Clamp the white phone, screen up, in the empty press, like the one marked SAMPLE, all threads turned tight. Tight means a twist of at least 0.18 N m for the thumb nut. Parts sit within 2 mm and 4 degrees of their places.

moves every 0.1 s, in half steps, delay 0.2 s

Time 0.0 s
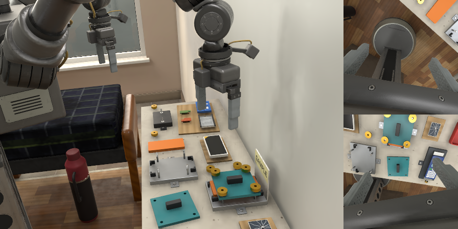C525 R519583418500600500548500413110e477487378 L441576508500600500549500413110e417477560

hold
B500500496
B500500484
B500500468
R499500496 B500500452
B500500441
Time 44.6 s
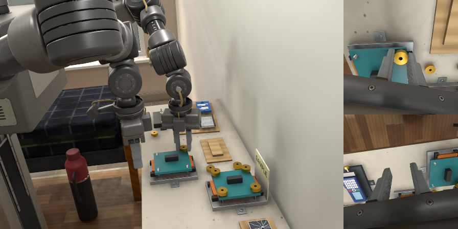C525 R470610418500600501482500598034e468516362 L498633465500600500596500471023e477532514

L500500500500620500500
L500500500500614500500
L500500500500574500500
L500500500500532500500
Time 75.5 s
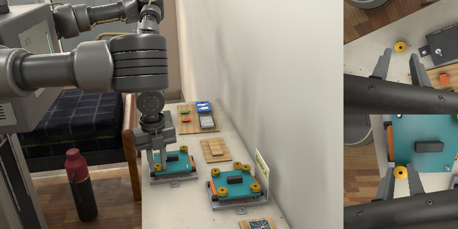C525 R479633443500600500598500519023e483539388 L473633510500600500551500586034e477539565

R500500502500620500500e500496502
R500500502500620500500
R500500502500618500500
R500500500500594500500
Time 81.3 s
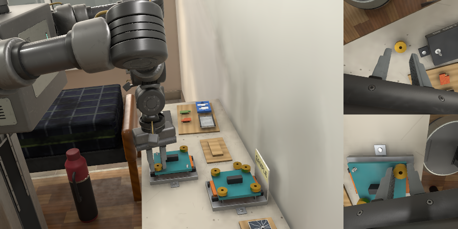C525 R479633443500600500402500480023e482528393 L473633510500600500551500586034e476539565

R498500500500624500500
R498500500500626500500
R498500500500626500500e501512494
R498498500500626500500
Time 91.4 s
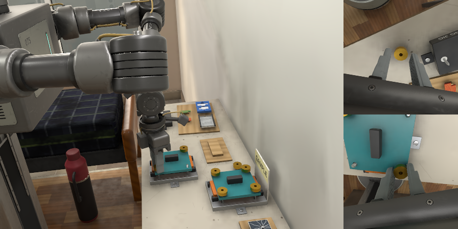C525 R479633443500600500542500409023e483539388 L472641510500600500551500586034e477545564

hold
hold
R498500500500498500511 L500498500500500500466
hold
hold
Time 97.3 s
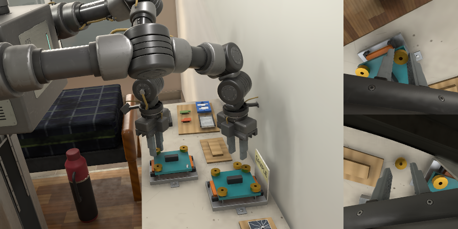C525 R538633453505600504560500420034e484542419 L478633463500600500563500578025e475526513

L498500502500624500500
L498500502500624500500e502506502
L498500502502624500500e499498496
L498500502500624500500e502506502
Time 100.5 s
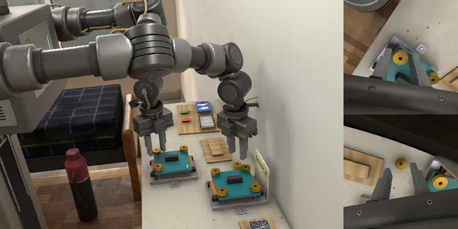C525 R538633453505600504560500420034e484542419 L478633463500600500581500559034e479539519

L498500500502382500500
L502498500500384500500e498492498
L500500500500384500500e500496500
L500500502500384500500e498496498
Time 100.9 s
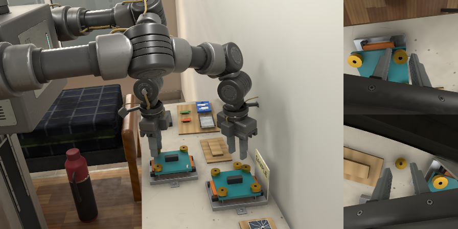C525 R538633453505600504560500420034e484542419 L477633463500600500515500599034e478539519

L498500500500384500500e499498496
L498502500500384500500
L500498500500384500500e500494500
L500502500500382500500
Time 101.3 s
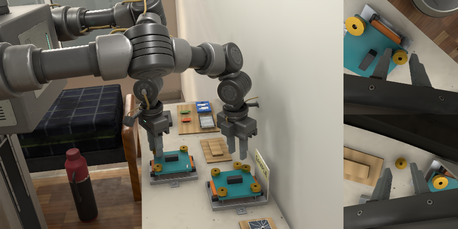C525 R538633453505600504560500420034e484542419 L477632463500600500434500575034e478539519

L500498500500384500500e498494498
L498500500500384500500e500500500
L500498500500384500500e500496500
L500500500500402500500e500494500
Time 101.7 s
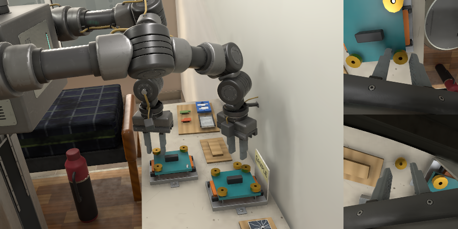C525 R538633453505600504560500420034e484542419 L477633463500600500401500515034e479539519

L500500500500446500500
hold
L500500500500498500500
hold
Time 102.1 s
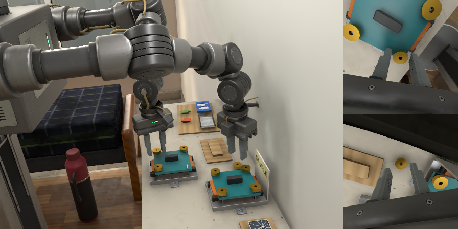C525 R538633453505600504560500420034e484542419 L477633463500600500407500463034e478538518

L500500502500500500467
hold
hold
hold
L500500500500504500500
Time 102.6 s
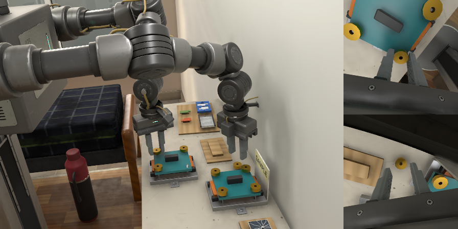C525 R538633453505600504560500420034e484542419 L477633463500600500407500462025e478538519

L500500500500540500500
L500500500500582500500e496478489
L500500500500610500500
L498500500500618500500
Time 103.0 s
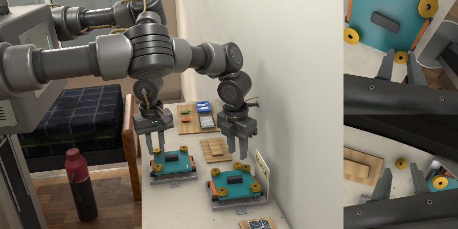C525 R538633453505600504560500420034e484542419 L477633463500600500403500478024e478538518

L498500500500618500500e492468486
L498500500502620500500
L498500500502620500500
L498500500500618500500
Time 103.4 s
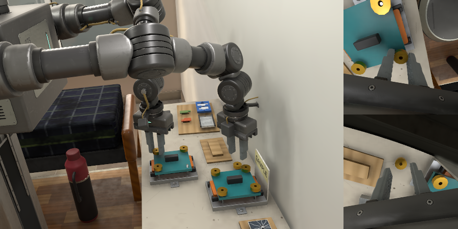C525 R538633453505600504560500420034e484542419 L478633463500600500415500553024e477532516

L498500500500618500500e496488491
L498500500500618500500
L498500500500620500500e500500500
L498500500500620500500
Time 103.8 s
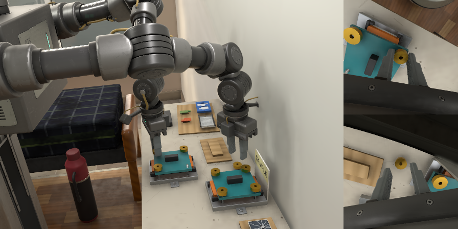C525 R538633453505600504560500420034e484542419 L478633463500600500488500599024e476527513

L498500502500618500500e502506502
L500500500500618500500
L500500500500616500500e502506502
L500500500500618500500
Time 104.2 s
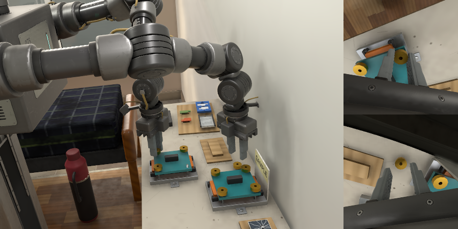C525 R538633453505600504560500420034e484542419 L478633463500600500555500583023e475526513

L500500500500620500500e502506502
L500500500500620500500
L500500500500618500500e503508505
L500500500500618500500
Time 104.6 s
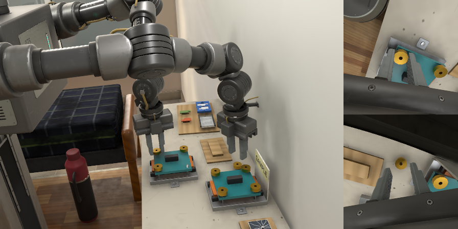C525 R538633453505600504560500420034e484542419 L478633463500600500598500518023e475526513

L500500500500618500500e503504507
L500500500500618500500
L500500500500618500500e502506502
L500500500500618500500
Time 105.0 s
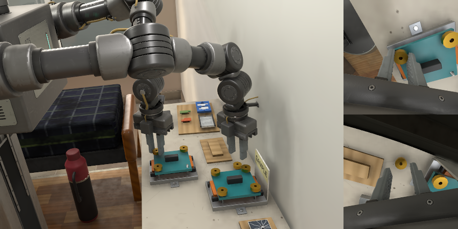C525 R538633453505600504560500420034e484542419 L478633463500600500582500443023e475526513

L500500500500618500500
L500500500500614500500
L500500500500580500500
hold
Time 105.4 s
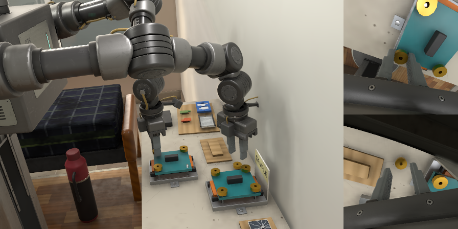C525 R538633454505600504560500420034e484542419 L478633463500600500516500401023e475525512

hold
hold
L500500500500500500510
hold
hold
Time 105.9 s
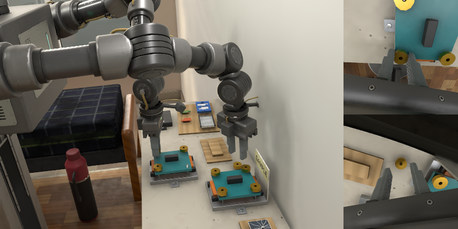C525 R538633453505600504560500420034e484542419 L478633463500600500491500400023e474523511

hold
hold
hold
L498500500500478500500
L498500502500434500500
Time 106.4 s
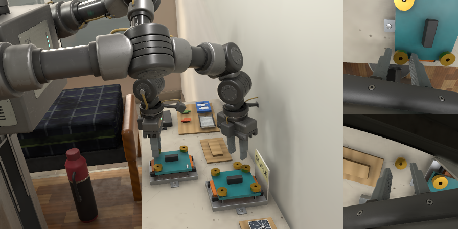C525 R538633453505600504560500420034e484542419 L478633463500600500491500400033e474523511

L500500502500396500500
L500502502500378500500
L500500500500376500500
L500500500500376498500
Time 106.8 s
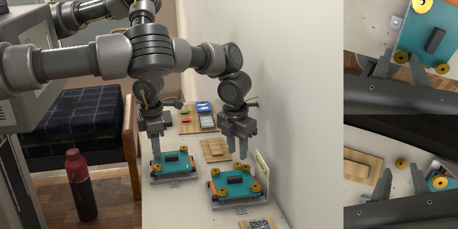C525 R538633453505600504560500420034e484542419 L477633463500600500538500407033e476527514

L500500500500374500500
L500500500500374500500
L500500500500374500500
L500500500500376500500
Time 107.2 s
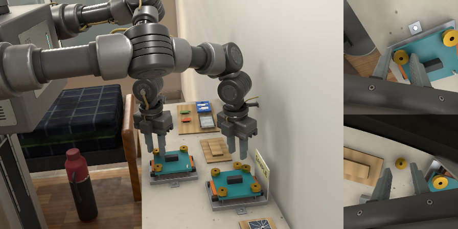C525 R538633453505600504560500420034e484542419 L477633463500600500594500467033e478534517

L500500500500376500500
L500500500500374500500e503516507
L500502500500374500500e500502500
L500500500500374500500
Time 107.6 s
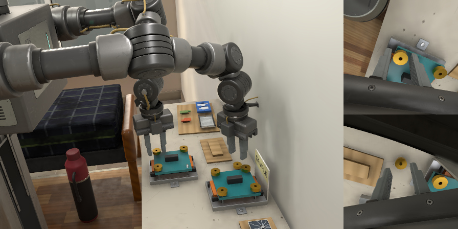C525 R538633453505600504560500420034e484542419 L478633463500600500587500549033e479539519

L498500500502376500500e500500498
L498500500502374500500e500500498
L500500500500374500500e497490493
L500500500500374500500
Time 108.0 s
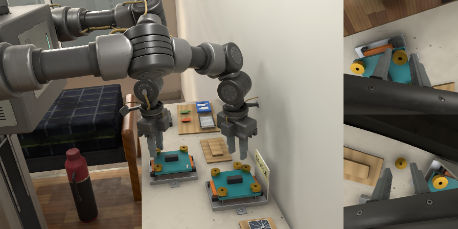C525 R538633453505600504560500420034e484542419 L478633463500600500532500595033e479540519

L500498502500374500500e498496498
L498500502500374500500
L500498500500374500500e500494500
L500500500500376500500e500502500
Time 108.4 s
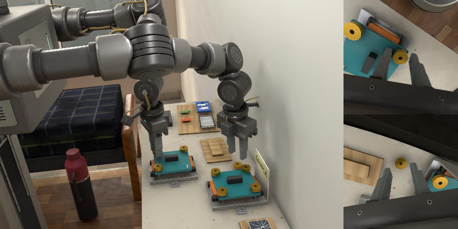C525 R538633453505600504560500420034e484542419 L478633463500600500450500587033e479540519

L500500500500374500500e497492493
L498500500500374500500e500502500
L500500500500374500500e500498500
L500500500500374500500e500500500
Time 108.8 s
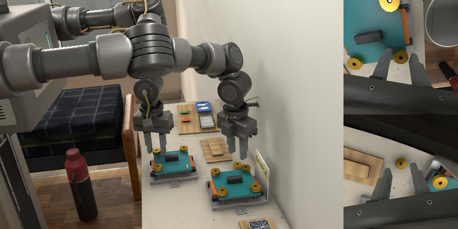C525 R538633453505600504560500420034e484542419 L477633463500600500402500520033e479539519

L500500500500398500500
L500500500500442500500
L500500500500480500500
hold
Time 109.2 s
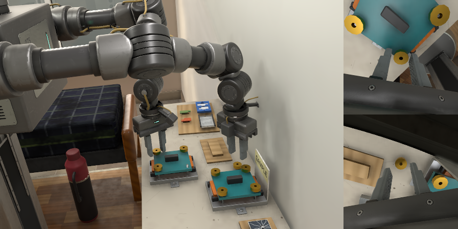C525 R538633453505600504560500420034e484542419 L477633463500600500418500443033e479539519

hold
L498500500500500500467
hold
hold
hold
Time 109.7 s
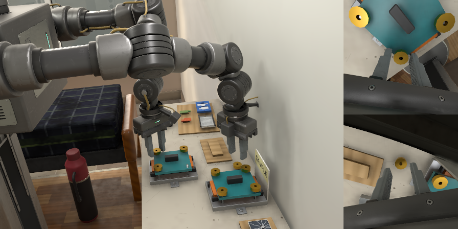C525 R538633453505600504560500420034e484542419 L477633463500600500423500436033e479540519

hold
hold
L500500502500506500500
L500500500500542500500
L500500500500588500500e497476493
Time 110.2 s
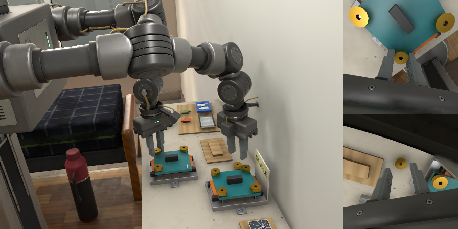C525 R538633453505600504560500420034e484542419 L477633463500600500423500436023e479540519

L500500500500618500500
L500500500500624500500
L500500500500626500500e493468484
L500500500500626500500
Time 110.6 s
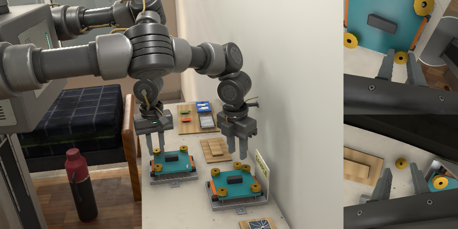C525 R538633454505600504560500420034e484542419 L478633463500600500401500488023e478537518

L500500502500626500500
R500500500 L498498502500624500500
L498498502500624500500
L498498502500626500500e494482489
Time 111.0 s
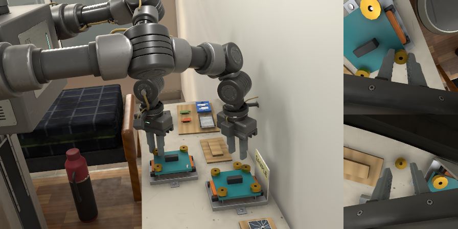C525 R538633453505600504560500420034e484542419 L478633463500600500425500567023e477531515

L498498502500626500500e497488495
L498498502500626500500e499500496
L498498502500624500500e500500500
L498498502500626500500e500500500
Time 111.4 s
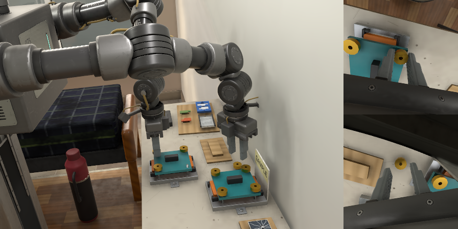C525 R538633453505600504560500420034e484542419 L478633463500600500501500600023e476527513

L498498502500624500500e501500504
L497498504500626500500e501500504
L499498504500626500500e501500504
L499498504500626500500e498496498
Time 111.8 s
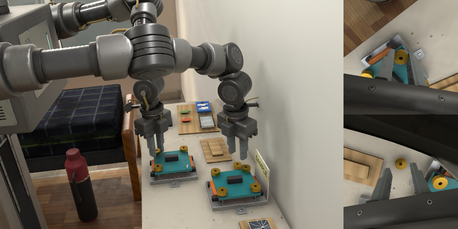C525 R538633453505600504560500420034e484542419 L478633463500600500575500566023e476527513

L499498504500626500500e500496502
L499498504500626500500e500496502
L499498504500624500500e503504507
L499498504500626500500
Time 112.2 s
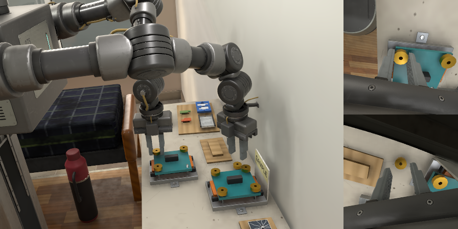C525 R538633453505600504560500420034e484542419 L477633463500600500597500477023e475527513

L499498504500626500500e501500504
L499498504500626500500
L502498502500624500500
L502498502500622500500
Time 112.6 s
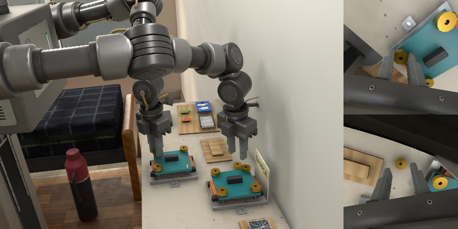C525 R538633453505600504560500420034e484542419 L477633463500600500548500412023e475527513

L502498502500584500500
L502498502500538500500
hold
hold
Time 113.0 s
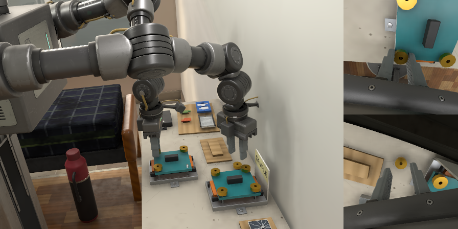C525 R538633453505600504560500420034e484542419 L477633463500600500491500400023e474523510

L502498502500500500510
hold
hold
hold
L500500500500494500500
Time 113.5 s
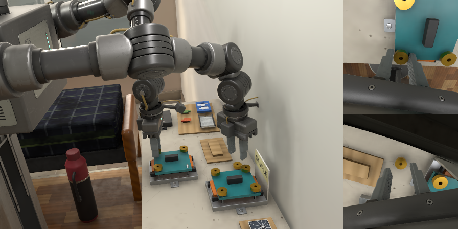C525 R538633453505600504560500420034e484542419 L477633463500600500491500400033e474523510

L498500500500456500500
L498500500500412500500
L498500500500384500500
L500498500500376500500
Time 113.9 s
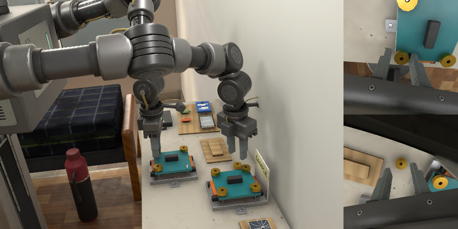C525 R538633453505600504560500420034e484542419 L478633464500600500500500400033e474523511

L500498500500376500500
L500500500500374498500
L500500500500374498500
L500500500500374500500
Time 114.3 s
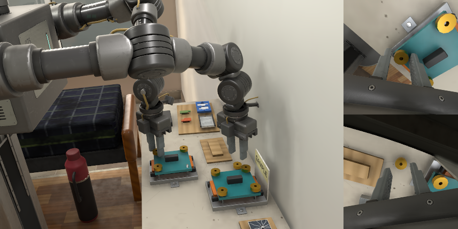C525 R538633453505600504560500420034e484542419 L478633464500600500572500431033e476529515

L500500500500376500500
L498500500500376500500
L498500500500374500500
L500500500500374500500e500510500
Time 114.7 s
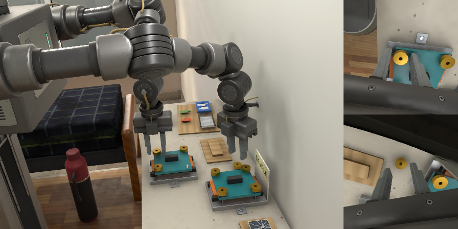C525 R538633453505600504560500420034e484542419 L478633464500600500600500508033e478536518

L500500500500374500500
L500498498500374498500e499490496
L498500500500376500500e500498500
L500500500500374500500e497494493
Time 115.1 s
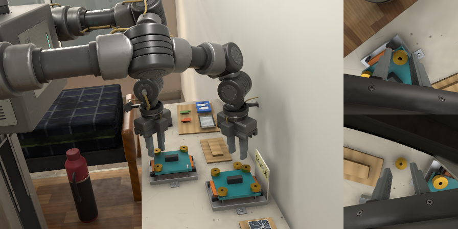C525 R538633454505600504560500420034e484542419 L478633463500600500559500580033e478539519

L500500502500374500500e500500500
L500500500500376500500
L498498500500376500500e500502500
L498500500500376500500e500500500
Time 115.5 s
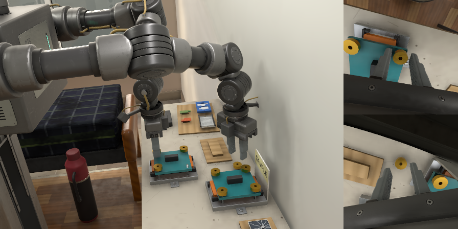C525 R538633453505600504560500420034e484542419 L477633463500600500479500598033e478539518

L500500500500374500500e497488493
L500500500500374500500
L500500500500374500500e500494500
L500500502500374500500
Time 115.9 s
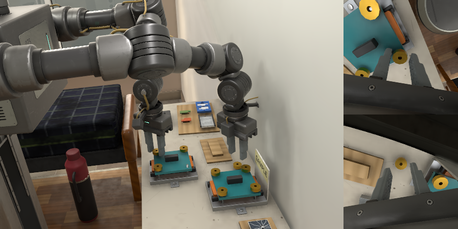C525 R538633453505600504560500420034e484542419 L477633463500600500413500550033e478539519

L500498500500374500500e500496500
L498500500500378500500e502502502
L500500500500418500500
L500500500500462500500
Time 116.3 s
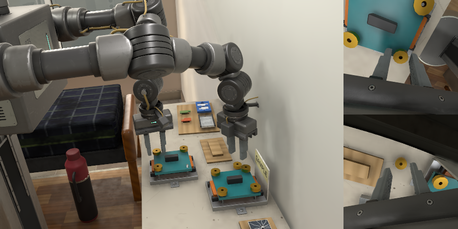C525 R538633453505600504560500420034e484542419 L477633463500600500405500468033e479540519

L500500500
hold
hold
L500500500500500500467
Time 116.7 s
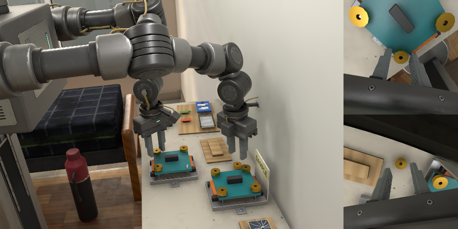C525 R538633453505600504560500420034e484542419 L477633463500600500423500436033e479540519

hold
hold
hold
hold
hold
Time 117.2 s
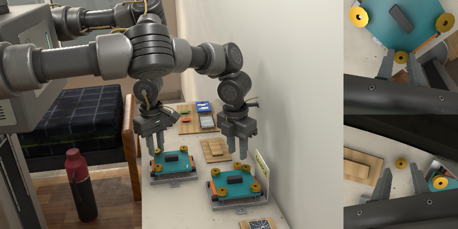C525 R538633453505600504560500420034e484542419 L477633463500600500423500436023e479540519

L500500500500522500500
L500500500500566500500e497478493
L498500500500604500500
L498500500500622500500
L498500500500626500500
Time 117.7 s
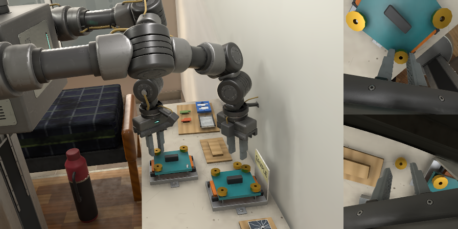C525 R538633454505600504560500420034e484542419 L477633463500600500413500450023e478538518

L498500500500624500500e493470484
L498500500500626500500
L498500500500626500500
L498500500500626500500e489468482
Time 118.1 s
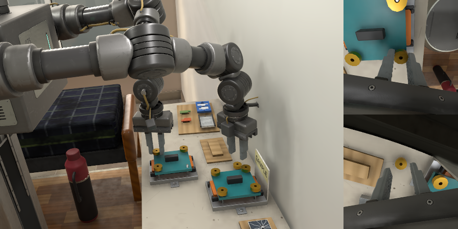C525 R538633454505600504560500420034e484542419 L478633463500600500405500530023e477533516

L498500502500626500500e494484489
L498500502502626500500
L498500502502626500500e500504498
L498500502500626500500
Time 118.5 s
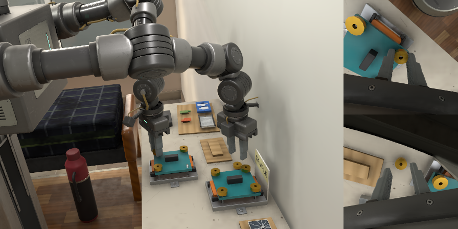C525 R538634453505600504560500420034e484542419 L478633463500600500459500591023e476527513

L498500502500626500500e502506502
L498500502500626500500e502504502
L498500502500624500500e502506502
L498500502500624500500e500500500
